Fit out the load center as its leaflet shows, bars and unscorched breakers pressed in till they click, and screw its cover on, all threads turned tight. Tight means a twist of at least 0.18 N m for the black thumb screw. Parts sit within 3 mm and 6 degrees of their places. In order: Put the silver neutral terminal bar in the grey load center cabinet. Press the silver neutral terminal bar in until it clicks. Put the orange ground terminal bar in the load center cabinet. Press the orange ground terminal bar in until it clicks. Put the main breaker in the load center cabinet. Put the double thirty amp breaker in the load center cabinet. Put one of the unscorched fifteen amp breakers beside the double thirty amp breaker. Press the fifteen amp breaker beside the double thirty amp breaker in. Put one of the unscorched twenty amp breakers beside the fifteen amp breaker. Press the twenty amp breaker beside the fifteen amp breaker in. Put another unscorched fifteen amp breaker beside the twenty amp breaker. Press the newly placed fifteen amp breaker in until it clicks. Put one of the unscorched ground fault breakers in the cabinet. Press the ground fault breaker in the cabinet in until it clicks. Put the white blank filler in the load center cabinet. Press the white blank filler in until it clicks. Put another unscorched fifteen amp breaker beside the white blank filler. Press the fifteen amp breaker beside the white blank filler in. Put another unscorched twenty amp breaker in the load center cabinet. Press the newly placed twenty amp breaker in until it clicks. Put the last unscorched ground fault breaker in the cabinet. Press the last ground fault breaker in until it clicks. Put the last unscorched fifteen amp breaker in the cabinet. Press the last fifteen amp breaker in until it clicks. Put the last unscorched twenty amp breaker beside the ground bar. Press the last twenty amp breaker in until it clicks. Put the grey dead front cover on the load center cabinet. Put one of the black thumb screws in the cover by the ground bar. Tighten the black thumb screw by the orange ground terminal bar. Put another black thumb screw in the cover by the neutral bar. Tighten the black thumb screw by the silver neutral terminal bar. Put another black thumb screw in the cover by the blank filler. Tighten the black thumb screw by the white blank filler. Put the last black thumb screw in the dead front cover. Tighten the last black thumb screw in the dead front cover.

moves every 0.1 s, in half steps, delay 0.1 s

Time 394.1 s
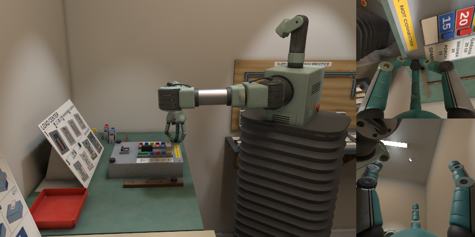C517 R614566641492401487452493588142t500418647i571541647m429541647e684643631 L498631601500600499401500485018t500517646i515491645m485491645e495562532

L504494501501654498500t500473484i470520476m531518476
L504494501502654501500
L504494501502654501500
L503494500500654500500
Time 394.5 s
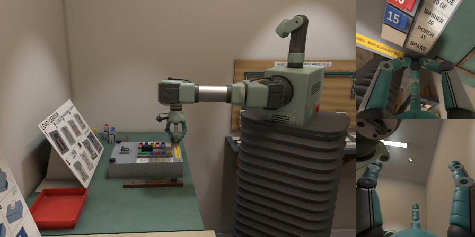C517 R614566640492401487452493588142t500418647i571541647m429541647e684643631 L498631601500600500420501560018t500517646i515491646m485491645e495558533

L503494500500654500500t500474484i470519476m530517477
L503494500501654498500
L503494500501652498500
L503494500500652500500
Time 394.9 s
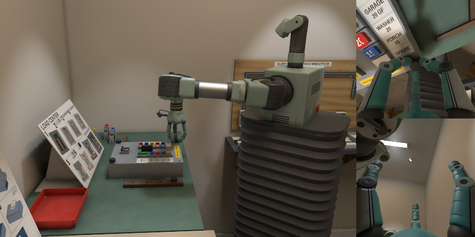C517 R614566641492401487452493588142t500418647i571541647m429541647e684643631 L498631602500600500497500600018t500517646i515491646m485491646e495553534

L503494500500652500500
L503494500500642500500
L503494500500630500500i470520476m531517476
L503494500500622500500
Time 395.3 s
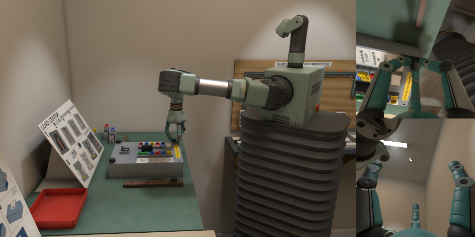C517 R614566641492401487452493588142t500418647i571541647m429541647e684643631 L498631602500600500581500559018t500517646i515490645m485491646e495549535

L503494500500618500500
L503494500500616500500t500479488i476517482m526514482
L503494500500616500500t500481490i479516485m523512485
L503494500500616500500e503480510
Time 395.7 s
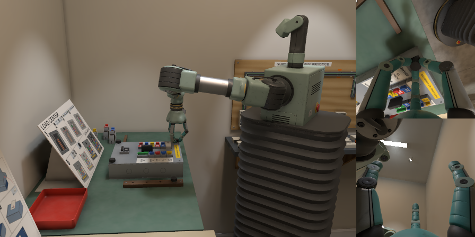C517 R614566641492401487452493588142t500418647i571541647m429541647e684643631 L498631601500600500600500502018t500517646i515491646m485491646e496547536

L502494501500616500500m523513485
L502494501500616500500
L503494500500610500500t500478488i475517482m526514482
L503494500500580500500t500479489i477516484m524513484
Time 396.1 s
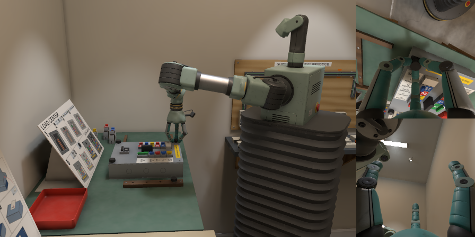C517 R614565640492401487452492588142t500418647i571541647m429541647e684643631 L498631601500600500579500439019t500517646i515491646m485491646e496544537

Lt500477487i474518481m527515481
Lt500481490i479515485m523512485
hold
Lm522512486
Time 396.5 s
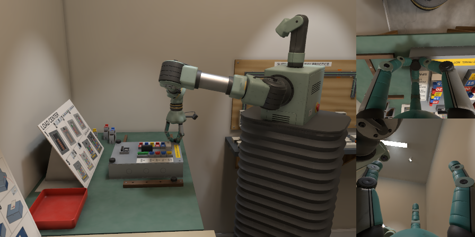C517 R614566641492401487452493588142t500418647i571541647m429541647e685643631 L498631601500600500554500416019t500517646i515491646m485491646e496542538

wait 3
L503492500
hold
hold
L503492500500506500500t500490496i489508494m512507494
L503492500500504500500t500499500i499500500m501500500
L503492500500460500500t500501500i501499500m499499500
L503494500500408500500t500502499i502499499m498499499
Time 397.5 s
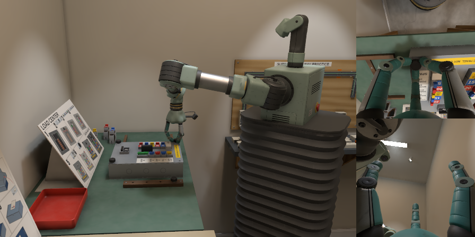C517 R614566641492401487452493588142t500418647i571541647m429541647e685643631 L498631601500600500552499415021t500518647i516490646m484491646e496542538

L503496500500368500500t500503499i503499499m498499499
L501500498500354500500m498499500
L501500498500348500500t500502500m498499500
L501498498500346500500t500502500i501499501
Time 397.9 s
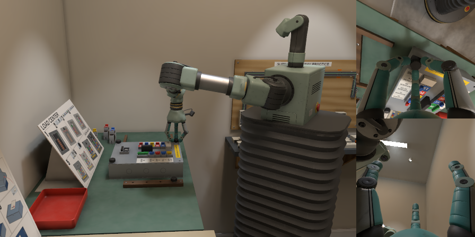C517 R614566641492401487452493588142t500418647i571541647m429541647e684643631 L498630602501600500596499472028t500522646i519489645m481489646e496545536

L503498500499346502500i501499501
L504498498499346502500i502499500m499500500
L503498500499348502500t500501500i501499500
L501498498500348500500e498518496
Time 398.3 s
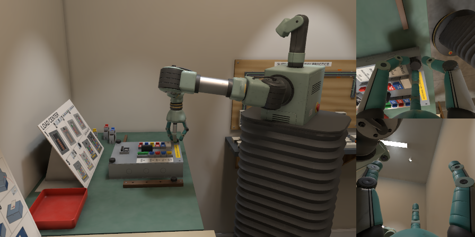C517 R614566641492401487452493588142t500418647i571541647m429541647e684643631 L499630602500600500582500558031t500524646i520488646m480488646e495549535

L501498498500346500500
L501498498500346500500
L503498500500346500500
L503496500500354500500t500497500i498502500m503502500
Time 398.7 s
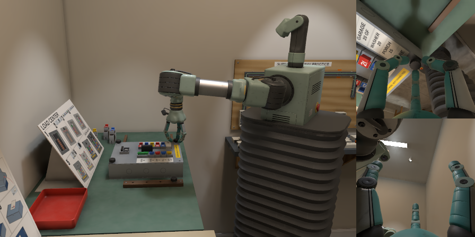C517 R614566641492401487452493588142t500418647i571541647m429541647e684643631 L498630601501600500517500599032t500524646i521488646m480488646e495551534

L503496500499390502500t500496500i497502500
L501496498499434502500t500496500m503502500
L501498498500470500500t500496500i497502500m503502500
L503498500500490500500t500496500i497502500m503502500
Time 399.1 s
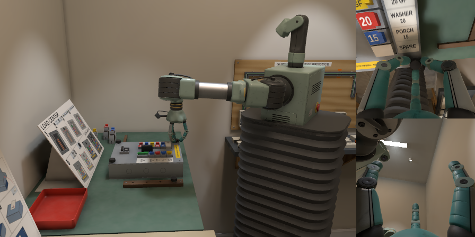C517 R614566641492401487452493588142t500418647i571541647m429541647e684643631 L498630602500600500449500586025t500520646i518489646m483490646e495555533

Lt500501500i497502500m504502500
Lt500495498i493504497m507504497
Lt500483492i480511488m519511488
Lt500474485i469517477m530517477
Lt500473483i467519474m532518474
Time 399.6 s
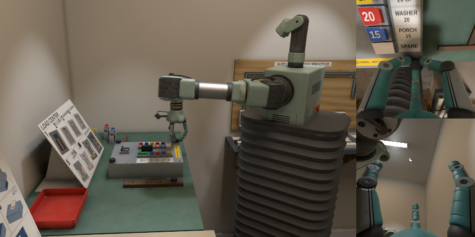C517 R614566641492401487452493588142t500418647i571541647m429541647e684643631 L498630602500600500447500585019t500518646i516491646m485491646e495555533

hold
L502498497
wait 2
L501498498500526500500
L501498498500554500500
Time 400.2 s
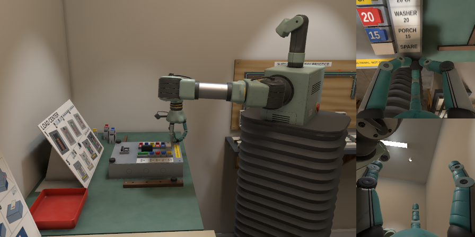C517 R614566641492401487452493588142t500418647i571541647m429541647e684643631 L498630602500600500447500585018t500517645i515491645m485491645e495555533

L501498498500574500500
L501498498500582500500
L501498498500584500500
L501498498500584500500
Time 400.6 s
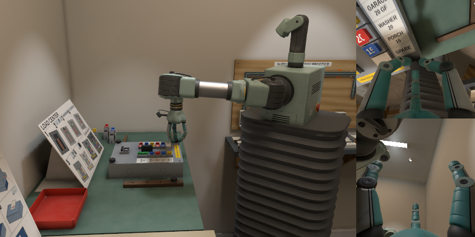C517 R614566641492401487452493588142t500418647i571541647m429541647e684643631 L498630602500600499492501600018t500517645i515490645m485492645e495553534

L501498498500584500500
L501498498502582501500
L501498498501582498500
L501498498501584498500i470520475
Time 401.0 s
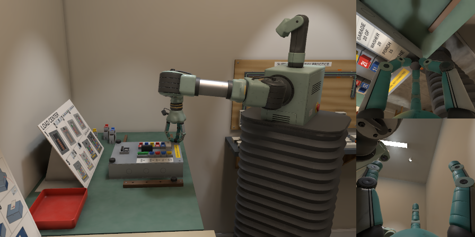C517 R614566641492401487452493588142t500418647i571541647m429541647e684643631 L498631602500600500534500594018t500517645i514490645m484492645e495551535

L501498498500584500500
L504498498500584500500i472522476m534515475
L504498498500584500500
L502498497500582500500
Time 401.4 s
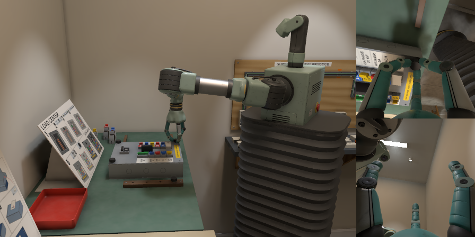C517 R614566641492401487452493588142t500418647i571541647m429541647e684643631 L498631602500600500574500567019t500517645i513488645m483494645e495549535

L502496497502566501500i474525476m535513474
L501496498502548501500i475527476m536510475
L501496498500536500500i477529476m537507475
L501496498500530500500i478531476
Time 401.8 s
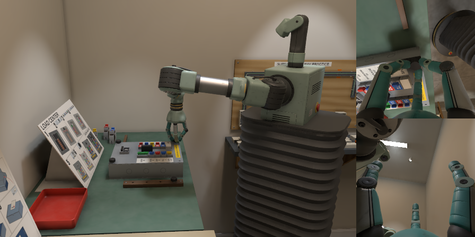C517 R614566641492401487452493588142t500418647i571541647m429541647e684643631 L499631601500600500594500534018t500516645i510485645m483498645e495547536

L501496498500530500500m537505475
L501498498500496500500i478532475
Lt499475485i478533475m538504476
hold
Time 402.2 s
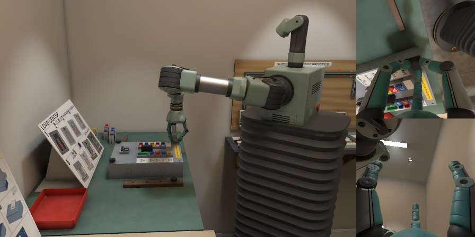C517 R614566641492401487452493588142t500418647i571541647m429541647e684643631 L499631601500600500596500529018t500516645i511486645m483497645e495547536

Lt499475484i478534474m537503475
hold
Lt499480489i480527481m530505482
Lt500493497i492508496m510502496
Lt500501500i500499500m499500500
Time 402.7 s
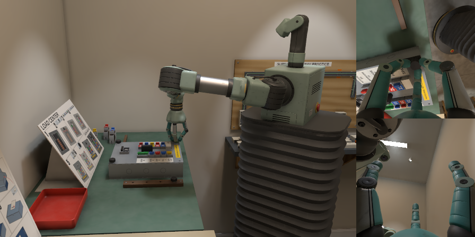C517 R614566641492401487452493588142t500418647i571541647m429541647e684643631 L498631601500600500594500533018t500517645i512486645m484497645e495547536

L503498500t500502500i502499500m499499500
Lt500503500i503499500m498498500
Lt500503500i504499500m498497500
Lt500505501i507501501m496493501
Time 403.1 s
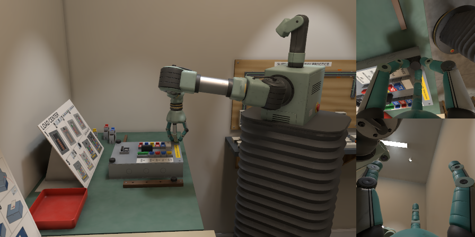C517 R614566641492401487452493588142t500418647i571541647m429541647e684643631 L498631601500600500595500532025t500520646i514484645m480496645e495547536

Li507502501m497493501
Li505502501m498494501
Lt500502500
L503494500t500502500i502500500m499498500
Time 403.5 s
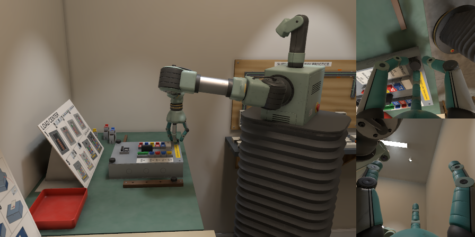C517 R614566641492401487452493588142t500418647i571541647m429541647e684643631 L499631601500600500595500532033t500524646i521486646m478489646e495547536

L501478498t500502500i502500500m499498500
L502460494500498500500
L499442463500484500500
L500438424500466500500
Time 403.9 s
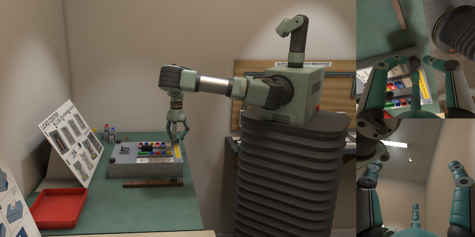C517 R614566641492401487452493588142t500418647i571541647m429541647e684643631 L499628601500600500595500532037t500527646i523486646m477487646e496546535

L499452377500430500500
L498472347500398500500
L497488331500376500500
L497496327500368500500
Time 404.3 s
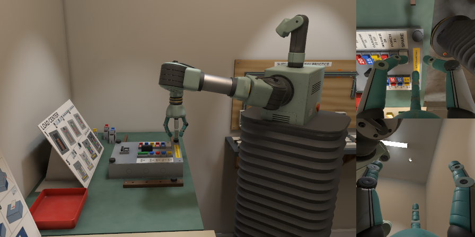C517 R614566641492401487452492588142t500418647i571541647m429541647e684643631 L498620584500600500578500562038t500527646i523486646m477486646e497542516

L497498327499366502500
L499500328499364502500
L499506331497364500500
L500518336498370499500
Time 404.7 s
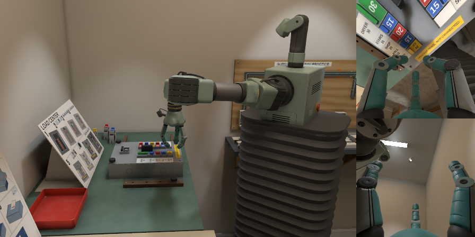C517 R614565640492401487452492588142t500418647i571541647m429541647e684643631 L497620551500600501502499600038t500527646i523486646m477486646e511551479

L500550365498398499500
L500578402500430500500
L501584447497464500500
L502570477
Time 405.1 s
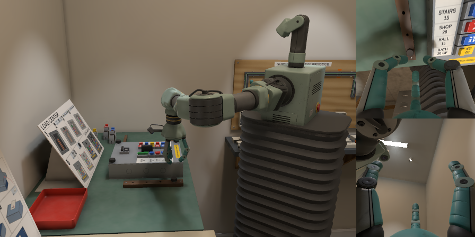C517 R614565640492401487452492588142t500418647i571541647m429541647e684643631 L496629529500600501447499585038t500527646i523486646m477486646e523559465

L502542494
hold
hold
hold
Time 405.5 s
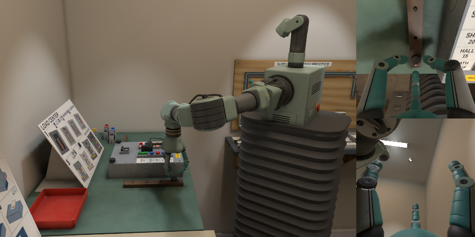C517 R614566641492401487452493588142t500418647i571541647m429541647e684643632 L496637528500600499444500583038t500527646i523486646m477486646e523560465

hold
hold
L505514503500498500500
L508530503503498500500
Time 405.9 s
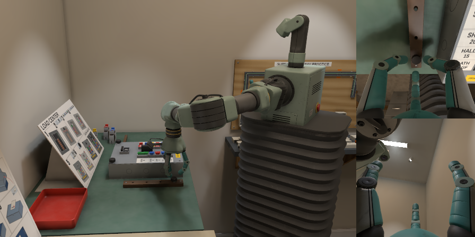C517 R614565640492401487452492588142t500418647i571541647m429541647e684643631 L496637527500600500445500583038t500527646i523486646m477486646e523560465

L508538503t500496499i495504498m505503498
L504532501t500497500i498502500m502501500
L504520501t500489501i491505501m509505501
Lt500498500i498501500m502501500
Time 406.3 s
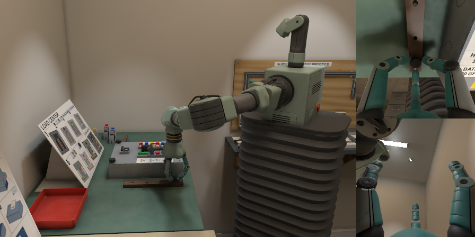C517 R614566640492401487452493588142t500418647i571541647m429541647e684643631 L497642528500600501444500583032t500524646i520488646m479488645e522561466

Lt500491496i488507495m511507495
Lt500496499i496502499m503502499
Lt500490497i490506496m510506496
Lt500485494i483510491m518510491
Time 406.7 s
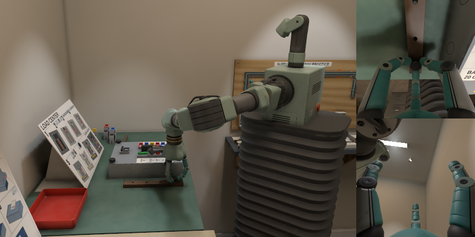C517 R614565640492401487452493588142t500418647i571541647m429541647e684643631 L497644528500600501444499583022t500519646i516491646m483490646e522561466

Lt500484492i480512488m521511488
L502494501
L502478501
L502458501499492502500
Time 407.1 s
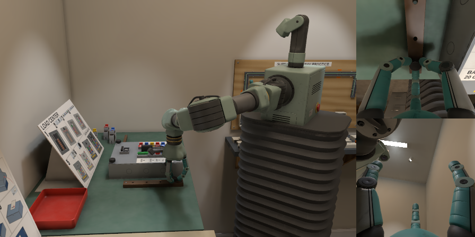C517 R614565640492401487452493588142t500418647i571541647m429541647e684643631 L497644528500600501444499583020t500517646i516491646m484490646e522561466

L502438501500458500500i480511488
L503430502500418500500
L504430508500384500500
L506436512498366499500
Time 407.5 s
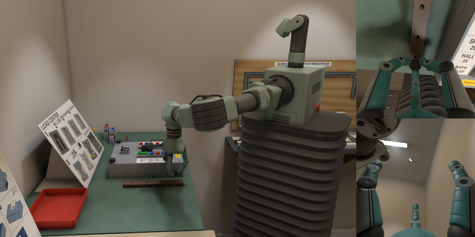C517 R614565640492401487452493588142t500418647i571541647m429541647e684643631 L497636528500600501428499570020t500517646i516491646m484490646e523560465

L507442517498358499500
L508448523501354498500
Re500500503 L511456532500354500500e481482521
L513464541500354500500
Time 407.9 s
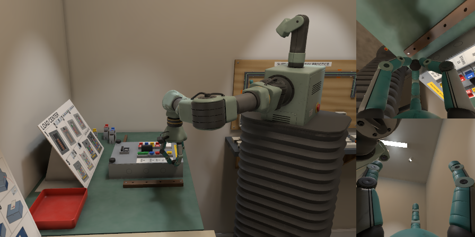C517 R614566640492401487452493588142t500418647i571541647m429541647e684643632 L498625531500600501401500486020t500517646i516491646m484490646e522558466

L515476548498356499500
L517486549500358497500
L518496552501360498500
L518502554500364500500
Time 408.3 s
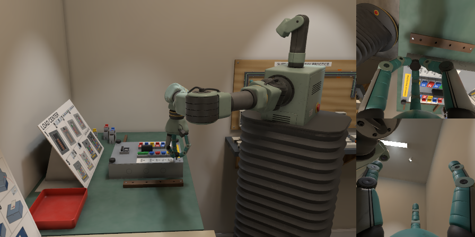C517 R614566640492401487452493588142t500418647i571541647m429541647e684643632 L500621538500600500436500423020t500517646i516491646m484490646e518556471

L517514549500392500500
L512526538500430500500
L508524523502466501500
L505514511502486501500
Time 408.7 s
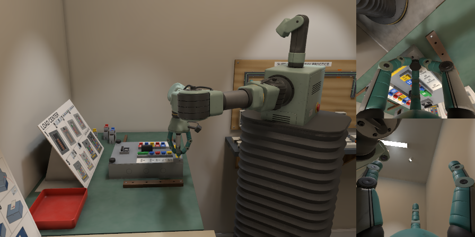C517 R614566640492401487452493588142t500418647i571541647m429541647e684643632 L502625547500600500499500400020t500517646i516491646m484490646e512557478

hold
hold
hold
hold
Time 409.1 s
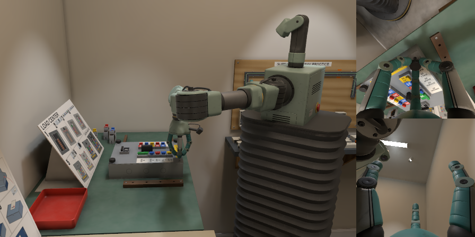C517 R614565640492401487452493588142t500418647i571541647m429541647e684643632 L502626547500600500502500400020t500517646i516491646m484490646e511557478

L503502500
L504506501i479510488
L506510499
L504512501
L503514500
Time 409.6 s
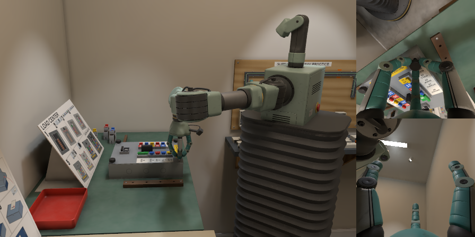C517 R614565640492401487452493588142t500418647i571541647m429541647e684643632 L503628547500600500502500400020t500517646i515490646m484491646e511558478

L502514501500508500500
L502508501500550500500
L502502501500596500500
L502498501500632500500i480511488m521510488
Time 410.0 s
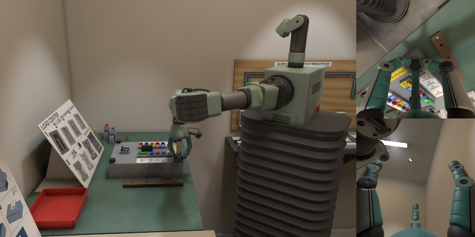C517 R614565640492401487452493588142t500418647i571541647m429541647e684643632 L502630547500600500487500401020t500517646i515490646m483491646e511558479

L502496501502648501500e499488504
L502496501500652500500
L502496501500654500500m522508488
L503498502499654502500
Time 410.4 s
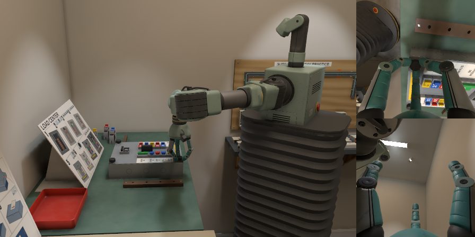C517 R614565640492401487452492588142t500418647i571541647m429541647e684642632 L502630547501600500412501453020t500517646i514490646m483491646e511556479

L503496502502654501500
L503496502502654501500e498484506
L503496502500654500500
L505498503499654502500
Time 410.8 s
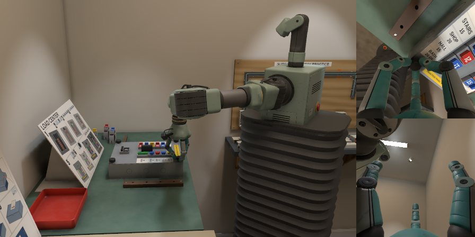C517 R614566640492401487452493588142t500418647i571541647m429541647e685642632 L502630547500600500404500529020t500517646i515490646m483491646e511556479

L506498502499654502500i481513488m522508488
L506496502500654500500
L504496501500654500500e498484506
L504498501500654500500
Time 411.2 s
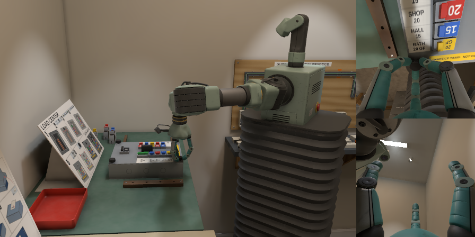C517 R614566640492401487452493588142t500418647i571541647m429541647e685642632 L502630548500600500463500593020t500517646i515490646m484490646e510553481

L506498499500654500500
L506496499500654500500
L506496499500652500500
L504498498500650500500
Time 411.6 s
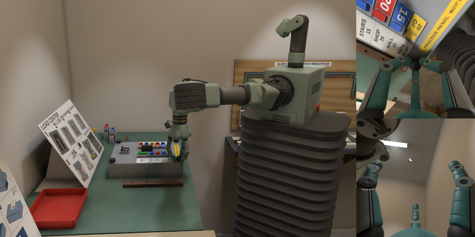C517 R614565640492401487452493588142t500418647i571541647m429541647e684643632 L502630548500600500550500587020t500517646i515490646m484490646e510551481

L504498498500648500500
L503498500500650500500
L503498500500652500500
L503498500499650502500e498500503
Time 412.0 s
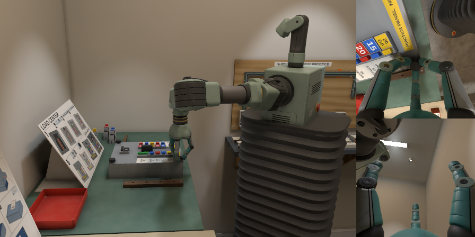C517 R614565640492401487452492588142t500418647i571541647m429541647e684643632 L503630548500600500599500517020t500517646i515490646m484490646e510550481

L503498500499646502500
L503498500500608500500
L503496500500562500500
hold
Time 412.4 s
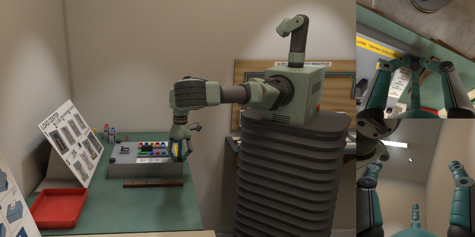C517 R614565640492401487452493588142t500418647i571541647m429541647e684643632 L503630548500600500582500442020t500517646i515490646m484490646e510549481

hold
L502498501
hold
L502498501500502500500t500491497i488508494m514505494
L502496501500508500500t500498499i498501499m503501499
